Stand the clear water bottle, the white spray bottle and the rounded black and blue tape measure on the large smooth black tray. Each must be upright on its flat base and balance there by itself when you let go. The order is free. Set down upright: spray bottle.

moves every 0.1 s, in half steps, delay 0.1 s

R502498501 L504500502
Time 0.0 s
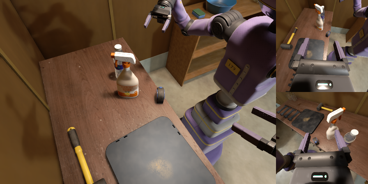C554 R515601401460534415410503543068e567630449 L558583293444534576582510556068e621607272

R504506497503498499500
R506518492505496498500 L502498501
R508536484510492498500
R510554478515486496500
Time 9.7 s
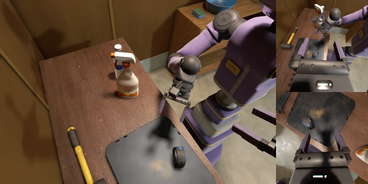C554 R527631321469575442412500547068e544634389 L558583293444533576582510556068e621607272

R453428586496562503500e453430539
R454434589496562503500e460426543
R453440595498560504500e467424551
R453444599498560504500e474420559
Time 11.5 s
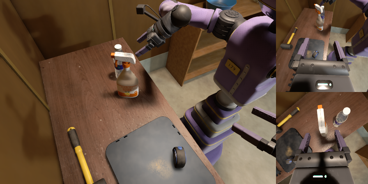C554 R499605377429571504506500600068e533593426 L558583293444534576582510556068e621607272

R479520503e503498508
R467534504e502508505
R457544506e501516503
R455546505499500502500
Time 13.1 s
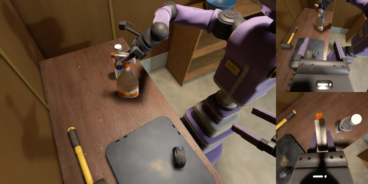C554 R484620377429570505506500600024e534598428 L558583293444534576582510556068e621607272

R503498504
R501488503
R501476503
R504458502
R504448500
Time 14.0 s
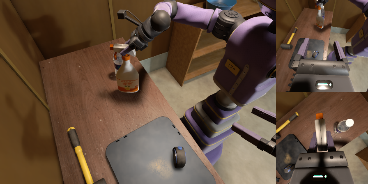C554 R484609378430571505506500600024e533593426 L558583293444534576582510556068e621607272

hold
hold
R506486492500496500500
R506480478500490500500
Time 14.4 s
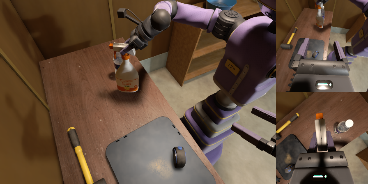C554 R484609378429571505506500600024e533593426 L558583293444534576582510556068e621607272

R507478457499484502500
R509480438498478504500
R513482417499470502500
R514484405500468500500
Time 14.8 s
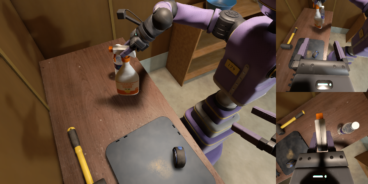C554 R484605368429570496495500600024e531592421 L558583293444534576582510556068e621607272

R517486399500468500500
R519490399499468502500
R521494399499468502500
R521496399500470500500
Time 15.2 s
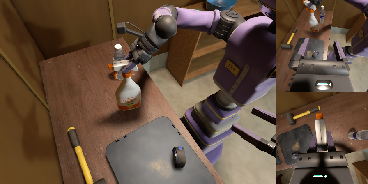C554 R487603346432570479471500596024e529591408 L558583293444534576582510556068e621607272

R521498399500472500500
R523500400500472500500
R522504402500474500500
R522508406500476500500
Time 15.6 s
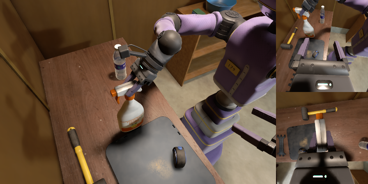C554 R491604322438570464450500587024e530590392 L558583293444534576582510556068e621607272

R522514415502478501500
R520520430502482501500
R515524454500488500500
R512526479501492498500
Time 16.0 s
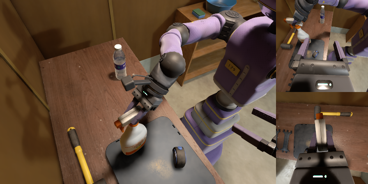C554 R494609302444570455437500578024e535591376 L558583293444534576582510556068e621607272

R508522497
R505514504
R504506506
hold
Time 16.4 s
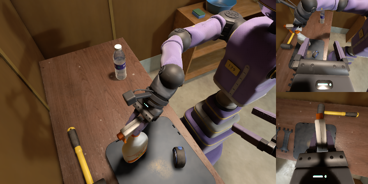C554 R495614298446570453434500575024e537593374 L558583293444534576582510556068e621607272

hold
hold
R504496506500500500500
hold
hold
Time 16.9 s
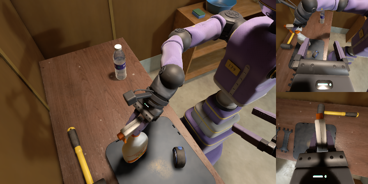C554 R495614298446570453434500575024e536593374 L558583293444534576582510556068e621607272

hold
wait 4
R504494506500500500540
R504498506500500500540
R505498504500500500540
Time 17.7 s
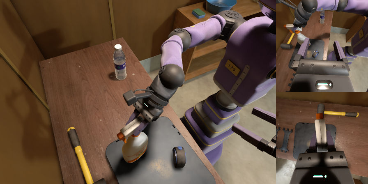C554 R495614298446570453434500575024e536593374 L558583293444534576582510556068e621607272

R505498504500500500540
R502500505500500500527
hold
hold
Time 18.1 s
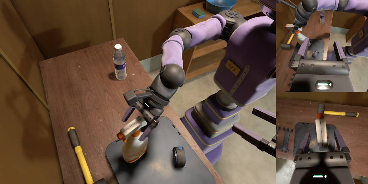C554 R495614298446570453434500575068e536593374 L558583293444533576582510556068e621607272

R507494508
R515486516
R524474525
R532460531
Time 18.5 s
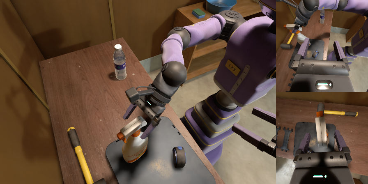C554 R497612300446570453434500575068e536593375 L558583293444533576582510556068e621607272

R528456553501504498500
R515464585501510498500
R502474607501514498500
R490484619501516498500
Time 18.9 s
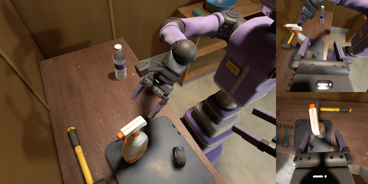C554 R502604314444570456438500578068e532590386 L558583293444533576582510556068e621607272

R483494625501520498500
R481498624503522499500
R479500623504524497500
R478502625502526496500
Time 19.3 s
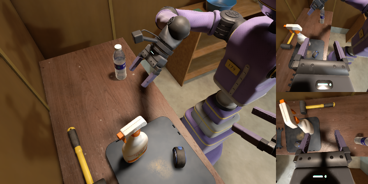C554 R498602341439571465450500587068e529591407 L558583293444533576582510556068e621607272

R478504625501528498500
R478508625501530498500
R478510627502532496500
R480510626502534496500
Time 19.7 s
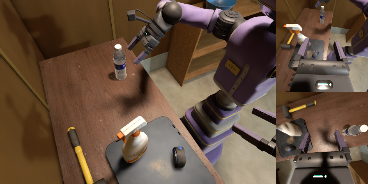C554 R493604368434572479470501595068e533593426 L558583293444533576582510556068e621607272

R485514626502540496500
R487520625502548496500
R492524607502550496500
R498524579501546498500
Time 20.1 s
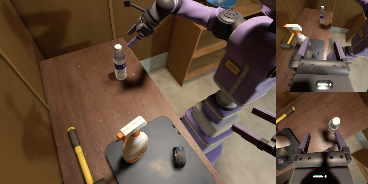C554 R489608395432573500501501600068e541595441 L558583293444534576582510556068e621607272

R499526548501536498500
R495526524503524499500
R496518509503512499500
R498506504500506500500
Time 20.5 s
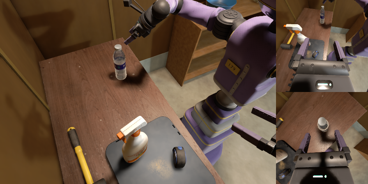C554 R488614404435574516524500597068e544596443 L558583293444534576582510556068e621607272

hold
R504500502
hold
R496506503
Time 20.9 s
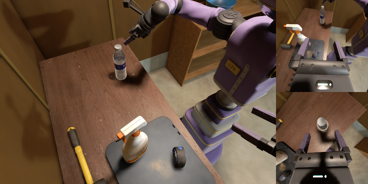C554 R488614404435574517526500597068e543597443 L558583293444534576582510556068e621607272

R488516503
R477530507
R464542511
R461548512
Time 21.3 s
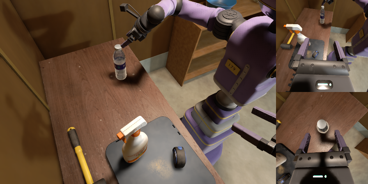C554 R484620405436574518526500597068e543598443 L558583293444534576582510556068e621607272

R464546511e494508493
R472534509
R481522507
R489514504
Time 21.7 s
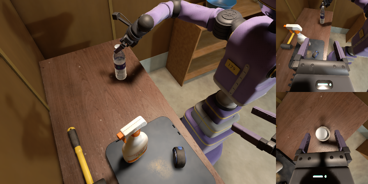C554 R476629407436575518526500596068e542600442 L558583293444534576582510556068e621607272

hold
hold
R504498502500500500460
R502498501500500500460
R502498501500500500460
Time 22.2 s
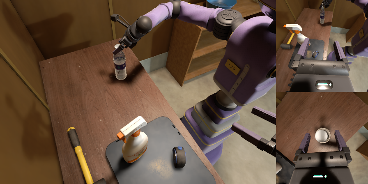C554 R475630407436574518526500597068e542600442 L558583293444534576582510556068e621607272

R502498501500500500460
R504498502500500500460
R504498502500500500467
hold
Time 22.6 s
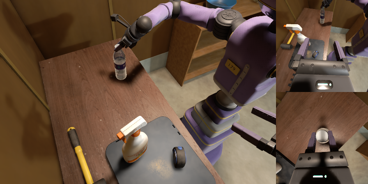C554 R475630407436574518526500597032e542600442 L558583293444534576582510556068e621607272

R503492499
R503480499
R502466501
R504456502
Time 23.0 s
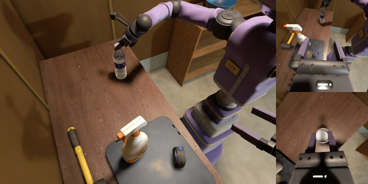C554 R475627407436575518526500597032e542600441 L558583293444534576582510556068e621607272

R504454500
R503464499
R502478501
hold
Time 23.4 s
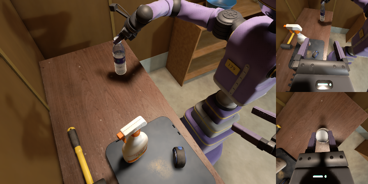C554 R475619407436575518526500597032e541598441 L558583293444534576582510556068e621607272

hold
R504498497499498502500
R506492487499494502500
R512486475500490500500
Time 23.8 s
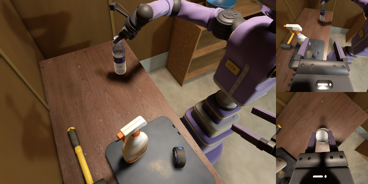C554 R475619407435574517525500597032e541598441 L558583293444534576582510556068e621607272

R520484454500482500500
R527484433500472500500
R537484413500466500500
R544486402500462500500
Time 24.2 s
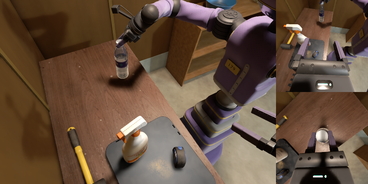C554 R479615395433574506508500600032e540597438 L558583293444534576582510556068e621607272

R549490397498458499500e479496466
R551492396498458499500e479494461
R552492399500458500500
R556494400500458500500
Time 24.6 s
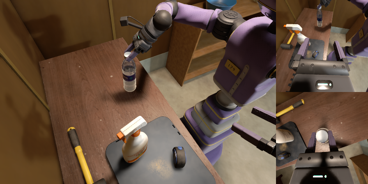C554 R490614371435574485478500597032e535596431 L558583293444534576582510556068e621607272

R561498400498458499500
R561500400498460499500
R561502403498460499500
R563504404498460499500
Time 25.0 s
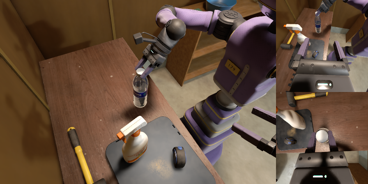C554 R502614349443575466449500586032e531597420 L558583293444534576582510556068e621607272

R567508406500460500500
R566510407499462502500e494504437
R564516415497464501500e499504442
R558522428498468499500
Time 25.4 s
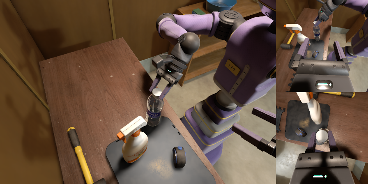C554 R516616328454574451426499568032e529597405 L558583293444534576582510556068e621607272

R544528450498478499500
R527532471498486499500
R512528488
R504518500
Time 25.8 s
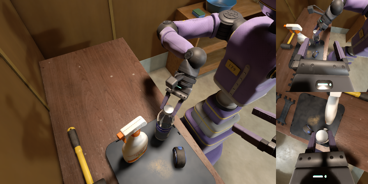C554 R524623317462574444417500556032e529600397 L558583293444534576582510556068e621607272

R503508504
hold
R501500503
hold
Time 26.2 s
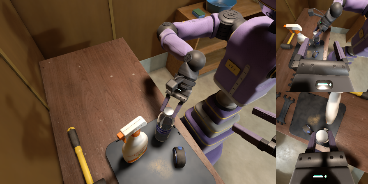C554 R524625317463574444417500556032e529602397 L558583293444533576582510556068e621607272

R501500503500500500536
hold
hold
hold
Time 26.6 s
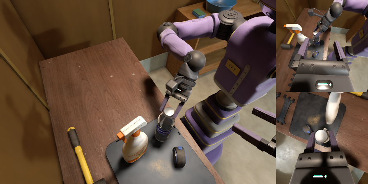C554 R524625317463574444417500556045e529602397 L558583293444534576582510556068e621607272

hold
hold
R502496505
R506488512
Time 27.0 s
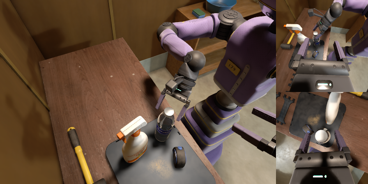C554 R524625317463574444417500556068e529602397 L558583293444533576582510556068e621607272

R513478519
R518466528
R523454535
R529440542
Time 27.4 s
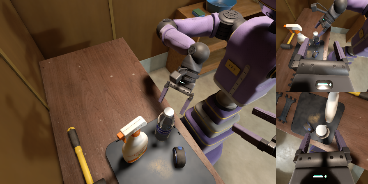C554 R527619322462574444417500556068e529600399 L558583293444533576582510556068e621607272

R531428546
R528426544
R524432538
R518448528
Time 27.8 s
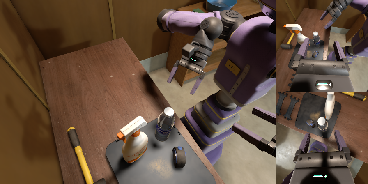C554 R533604331462574444417500556068e529592403 L558583293444533576582510556068e621607272

R513464519
R506482510
hold
R501498503
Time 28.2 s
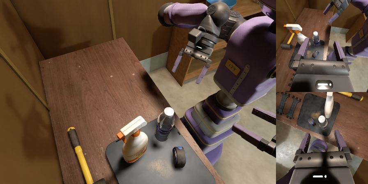C554 R535598334463574444417500556068e529587404 L558583293444533576582510556068e621607272

R503498504
hold
hold
hold
hold
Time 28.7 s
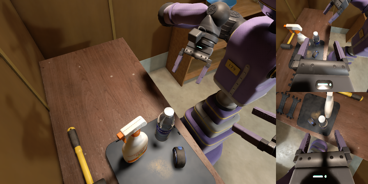C554 R535597334463574444417500556068e529587404 L558583293444533576582510556068e621607272

hold
hold
hold
hold
